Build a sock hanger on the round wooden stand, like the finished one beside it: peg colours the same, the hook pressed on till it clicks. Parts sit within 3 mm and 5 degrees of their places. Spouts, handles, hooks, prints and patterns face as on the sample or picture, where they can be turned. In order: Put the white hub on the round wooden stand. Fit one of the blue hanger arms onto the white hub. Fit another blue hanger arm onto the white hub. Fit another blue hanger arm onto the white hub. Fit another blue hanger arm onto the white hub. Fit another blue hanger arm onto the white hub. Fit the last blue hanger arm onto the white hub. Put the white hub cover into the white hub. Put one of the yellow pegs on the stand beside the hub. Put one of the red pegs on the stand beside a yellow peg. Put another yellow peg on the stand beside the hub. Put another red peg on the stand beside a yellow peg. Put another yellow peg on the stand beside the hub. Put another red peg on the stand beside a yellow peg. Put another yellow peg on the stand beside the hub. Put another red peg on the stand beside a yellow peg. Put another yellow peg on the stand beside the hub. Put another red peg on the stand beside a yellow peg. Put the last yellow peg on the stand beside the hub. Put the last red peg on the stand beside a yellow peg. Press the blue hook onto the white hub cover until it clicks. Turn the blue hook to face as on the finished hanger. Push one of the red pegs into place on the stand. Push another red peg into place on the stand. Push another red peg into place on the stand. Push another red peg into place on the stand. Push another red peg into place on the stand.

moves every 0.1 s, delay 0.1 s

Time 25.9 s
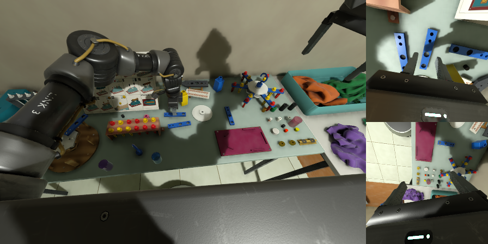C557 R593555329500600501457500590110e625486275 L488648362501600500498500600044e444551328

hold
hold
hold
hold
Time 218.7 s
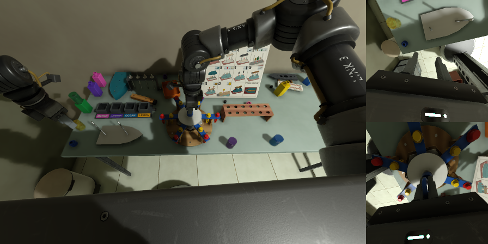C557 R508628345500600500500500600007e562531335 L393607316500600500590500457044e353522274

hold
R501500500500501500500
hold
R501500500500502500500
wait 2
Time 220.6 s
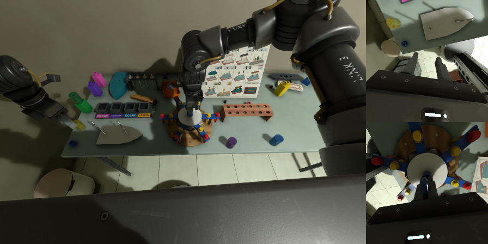C557 R508628345500600500498500600007e561531335 L393607316500600500590500457044e353522274

hold
R500498500
R500496500
R500494500
R500493500
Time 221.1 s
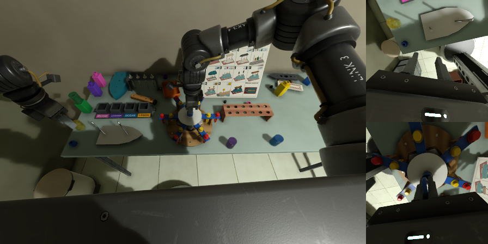C557 R508627345500600500497500600007e562530334 L393607316500600500590500457044e353522274

R500493499
R500494499
R500493499
R500493500
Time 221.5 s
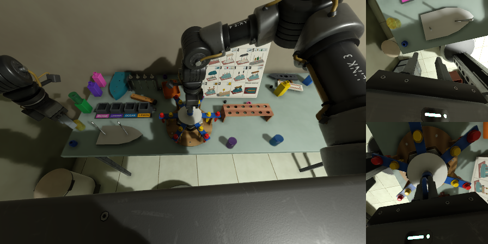C557 R508625345500600500497500600007e562529334 L393607316500600500590500457044e353522274

hold
hold
hold
R500498500500501500500
R500498500500503500500
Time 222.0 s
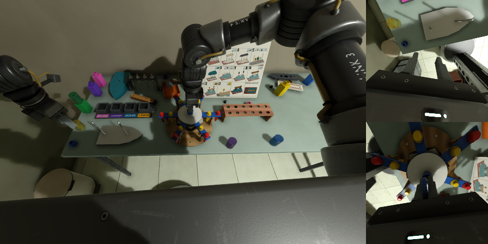C557 R508624345500600500498500600007e562528334 L393607316500600500590500457044e353522274

R500498500500506500500
R501499499500509500500
R501499499500512500500
R500499499500516500500
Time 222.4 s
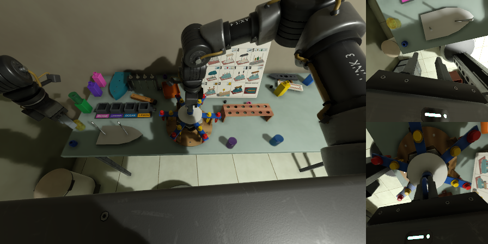C557 R508624345500600500509500600007e562529334 L393607316500600500590500457044e353522274

R500498500500519500500
R500499500500522500500
R500499500500525500500
R500499499500528500500
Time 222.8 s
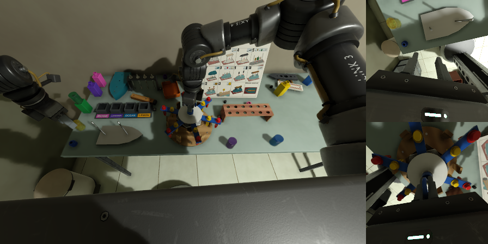C557 R508624345500600500537500593007e563531335 L393607316500600500590500457044e353522274

R500498499500530500500e500501500
R500498499500532500500e500495499
R500498499500534500500e499495499
R500498500500536500500
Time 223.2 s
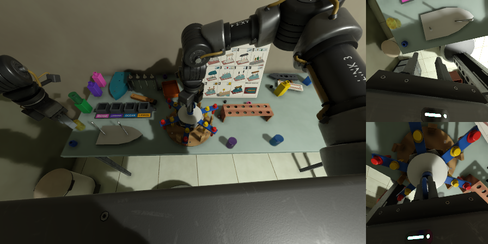C557 R508624345500600500572500570007e563530335 L393607316500600500590500457044e353522274

R500499500500537500500
R500499500500539500500e500500500
R501499499500540500500e499495499
R500498499501540500500
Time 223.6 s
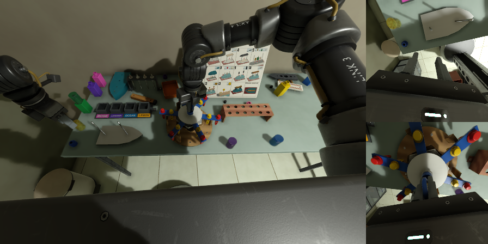C557 R508624345500600500597500525007e563531335 L393607316500600500590500457044e353522274

R500498499500540500500
R500498500500541500500e500500500
R501499500500540500500e497493498
R500499500500540500500
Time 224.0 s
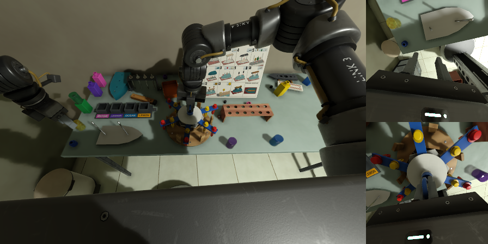C557 R508624345500600500596500472007e563531335 L393607316500600500590500457044e353522274

R500498499500539500500
R500498499500538500500e501504501
R501498500500536500500e498495499
R500499500500534500500
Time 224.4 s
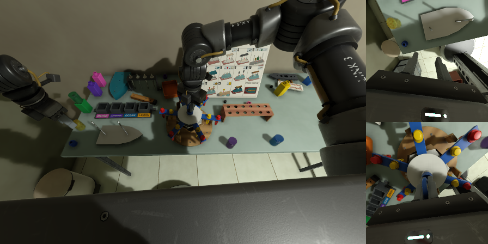C557 R508624345500600500566500425007e563531335 L393607316500600500590500457044e353522274

R500498500500531500500
R499498499500530500500e501504501
R501499500500527500500
R501499500500524500500e500501500
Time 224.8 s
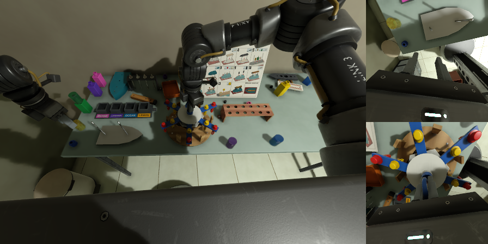C557 R508624345500600500533500406007e563532335 L393607316500600500590500457044e353522274

R500499499500521500500e498496499
R500498499500519500500e496491498
R500498499500515500500
R500498500500512500500
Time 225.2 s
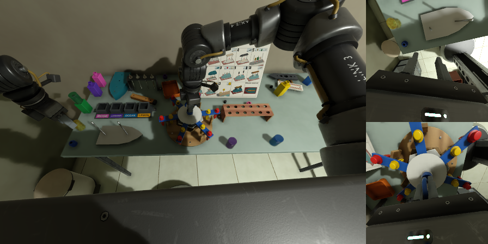C557 R508624345500600500510500400007e563530335 L393607316500600500590500457044e353522274

R500498500500508500500
R500499500500505500500
hold
hold
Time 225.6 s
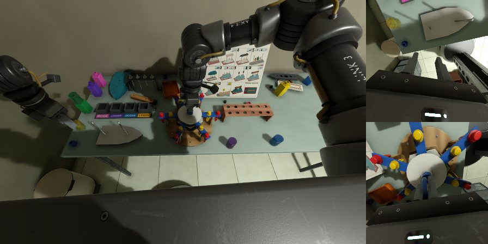C557 R508624345500600500504500400007e563531335 L393607316500600500590500457044e353522274

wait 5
R501498499
hold
hold
hold
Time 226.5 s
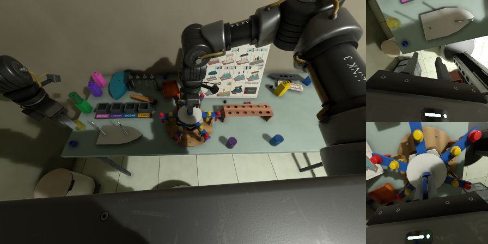C557 R508624345500600500504500400007e563531335 L393607316500600500590500457044e353522274

R500499499500501500500
R500501499
R500503499
R500504500
R500504500
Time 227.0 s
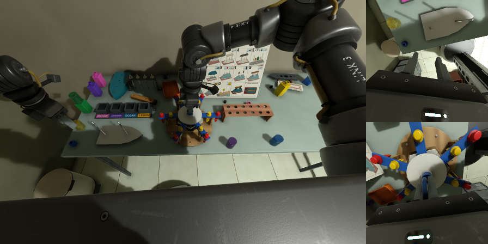C557 R508625344500600500503500400007e563532335 L393607316500600500590500457044e353522274

R500504500
R500503499
R500503499
R500502499
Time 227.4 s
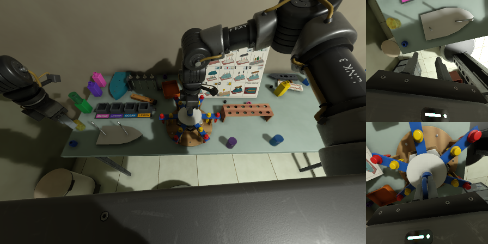C557 R508627344500600500503500400007e563533335 L393607316500600500590500457044e353522274

hold
hold
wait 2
R500500500
hold
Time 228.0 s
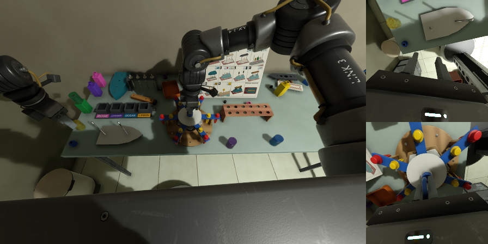C557 R508628344500600500503500400007e563534335 L393607316500600500590500457044e353522274

hold
hold
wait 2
R500501499500500500523
hold
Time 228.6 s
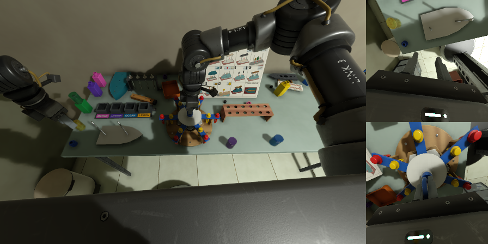C557 R508628344500600500503500400020e563534335 L393607316500600500590500457044e353522274

hold
hold
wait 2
R501490500
R501479500e500481496
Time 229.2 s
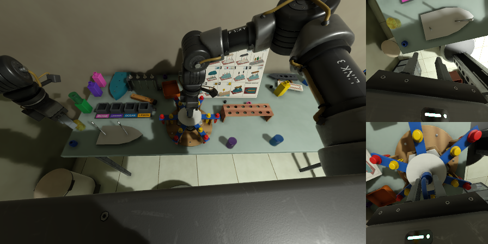C557 R508628344500600500503500400030e563533335 L393607316500600500590500457044e353522274

R500464500e503472494
R501456500e504468492
R505457499e507462489
R514464497e513463487
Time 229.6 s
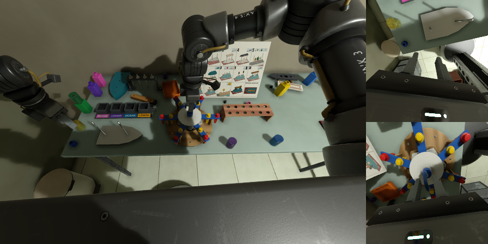C557 R508612344500600500503500400030e565521332 L393607316500600500590500457044e353522274

R530474494e529472488
R546482492
R561490490
R567495489
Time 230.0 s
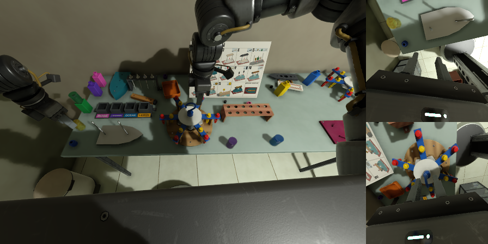C557 R521604342500600500503500400030e580513328 L394607316500600500590500457044e353522274

R570497488
R568497488e563498476
R563497488e556500474
R554498489e548501474
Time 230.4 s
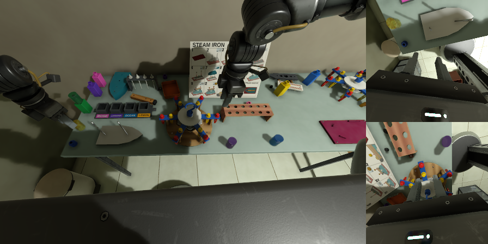C557 R546603338499600500503500400030e604513319 L393607316500600500590500457044e352522274

R541499492e536503479
R528499495
R514499498
hold
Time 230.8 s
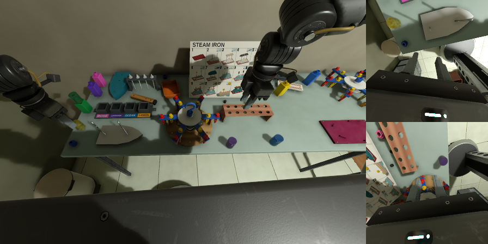C557 R561603335499600500503500400030e615514313 L393607316500600500590500457044e352522274

R500500500
hold
hold
R490503497
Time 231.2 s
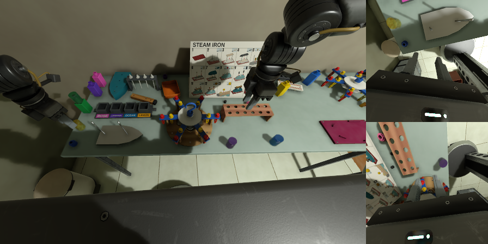C557 R562603335500600500503500400030e616514312 L393607316500600500590500457044e353522274

R478508494
R460514489
R447518486500501500500
R437521483e439504531
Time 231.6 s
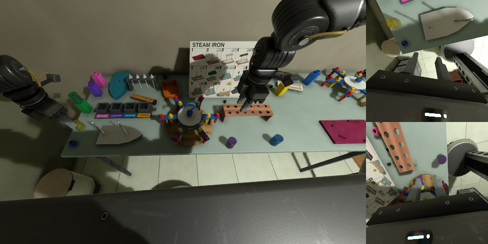C557 R552606332500600500503500400030e604515320 L393607316500600500590501457044e352522274

R432522482e430507530
R431523480
R431524480
R430524480
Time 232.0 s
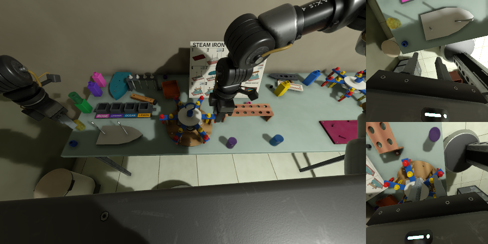C557 R526615325500600500502500400030e577520331 L393607316500600500590500457044e353522274

R431523481500501500500
R436522482e429518503
R443522484e437517498
R459520488
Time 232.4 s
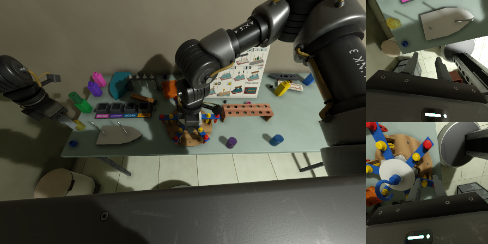C557 R498625317501600500501500400030e550527333 L393607316500600500590500457044e353522274

R475516492
R490509497
R497504499
hold
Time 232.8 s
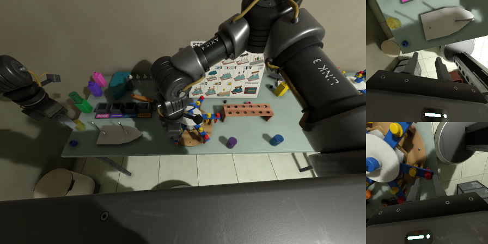C557 R491629315501600500501500400030e542531332 L393607316500600500590500457044e353522274

hold
hold
R502506499
R503512498
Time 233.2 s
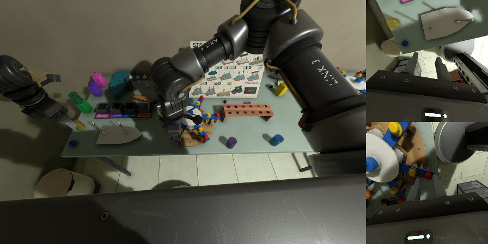C557 R491629315500600500501500400030e542532332 L393607316500600500590500457044e353522274

R503515498500500501500
R501512498
hold
R500503499
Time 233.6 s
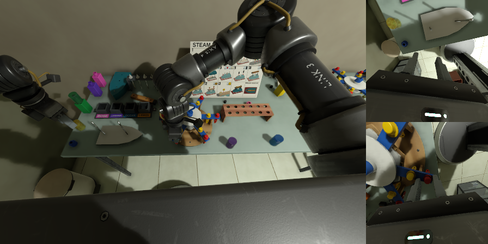C557 R492634315499600500501500400030e542536333 L393607316500600500590500457044e353522274

R500500500
hold
hold
R500500500500500500478
R500500500
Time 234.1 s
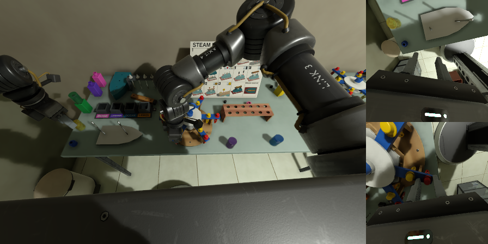C557 R492635315500600500501500400029e542536333 L393607316500600500590500457044e353522274

hold
hold
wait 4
R500500501
R499500501
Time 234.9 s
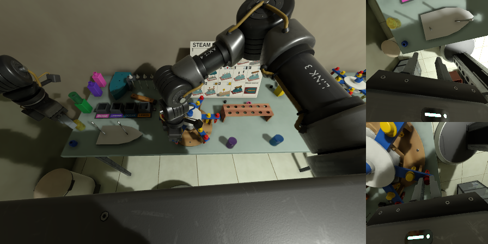C557 R492635315500600500501500400015e542536333 L393607316500600500590500457044e353522274

R498500502
hold
hold
hold
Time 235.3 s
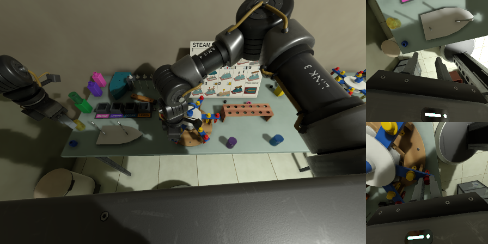C557 R491635315500600500501500400015e542536333 L393607316500600500590500457044e353522274

hold
R500500500500499500516
hold
R500500500500500500500
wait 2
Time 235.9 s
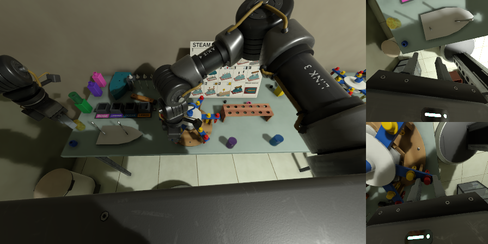C557 R491635315500600500502500400031e542536333 L393607316500600500590500457044e353522274

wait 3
R500491501
R498483503
R493479512
R485482524
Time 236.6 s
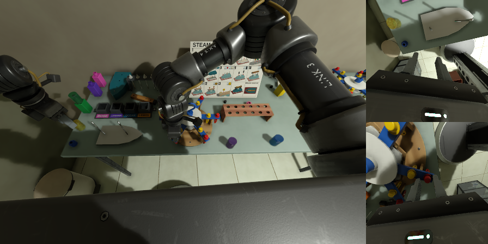C557 R491631316500600500502500400031e542532333 L393607316500600500590500457044e353522274

R476488540e485491494
R470495551500500499500
R469500553
R472502547
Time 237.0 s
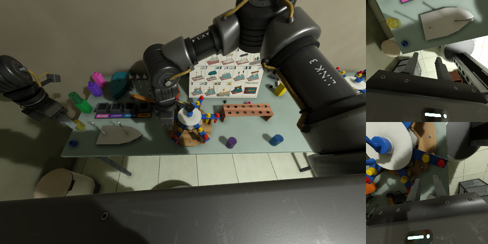C557 R480627334501600499501499400031e535531330 L393607316500600500590500457044e353522274

R479505535
R487507523
R494507510
hold
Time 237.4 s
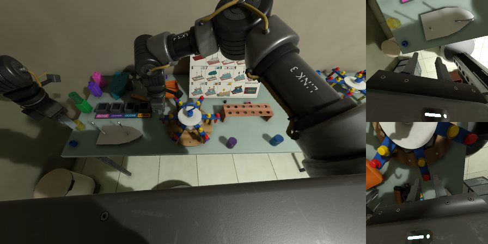C557 R474629344501600499502499400031e528534328 L393607316500600500590500457044e353522274

hold
hold
hold
R500506499
R500512498
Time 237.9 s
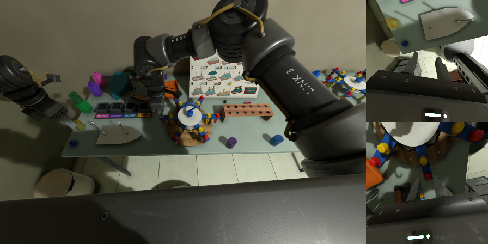C557 R474630344500600500502500400031e528535329 L393607316500600500590500457044e353522274

R500515498
R500512499
R500507499
hold
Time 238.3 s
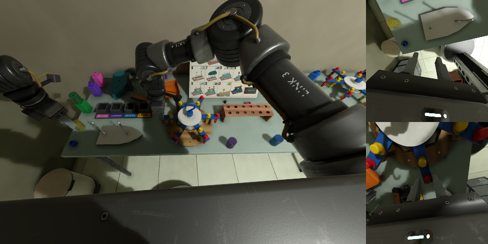C557 R474635344500600500501500400031e527538329 L393607316500600500590500457044e353522274

hold
R500500500500500501478
hold
hold
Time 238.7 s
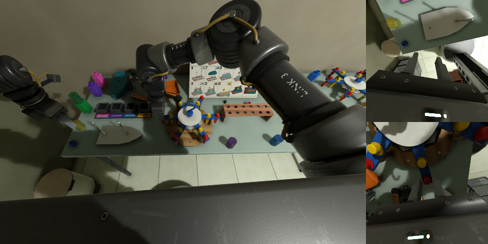C557 R474635344500600500501500400015e528538329 L393607316500600500590500457044e353522274

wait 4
R500500501
R500500502
R500500502
hold
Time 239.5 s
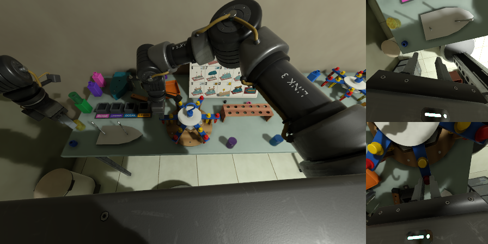C557 R474635344500600500501500400015e528538329 L393607316500600500590500457044e353522274

hold
hold
R500500500500500500515
hold
hold
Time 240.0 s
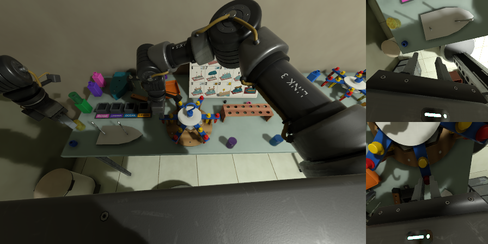C557 R474635344500600500501500400022e528538329 L393607316500600500590500457044e353522274

hold
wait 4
R501492500
R504484498
R513479493e513480502
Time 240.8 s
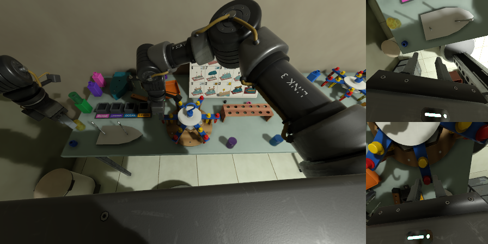C557 R474633344500600500501500400030e529537329 L393607316500600500590500457044e353522274

R524481487
R540488479
R551494473500500500500
R558498469
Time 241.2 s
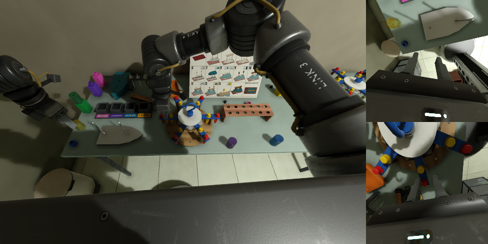C557 R485627339500600500501500400030e543530332 L393607316500600500590500457044e353522274

R561499467e551492506
R561500466
R560500466
R555501469
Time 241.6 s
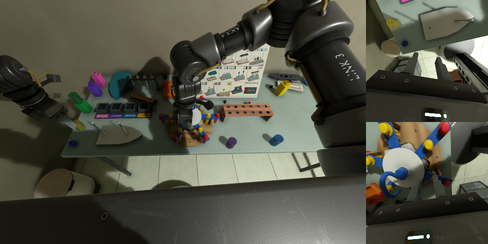C557 R510627325499600501501501400030e563528334 L393607316500600500590500457044e353522274

R549503474
R535506481
R521508488
R509506494
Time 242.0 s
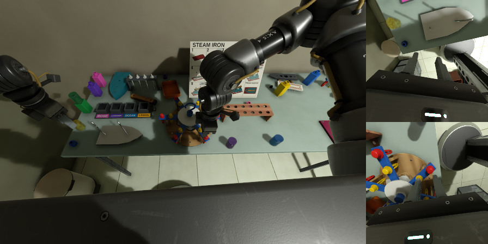C557 R523628317499600501501501400030e574529334 L393607316500600500590500457044e352522274

R503503498
hold
hold
hold
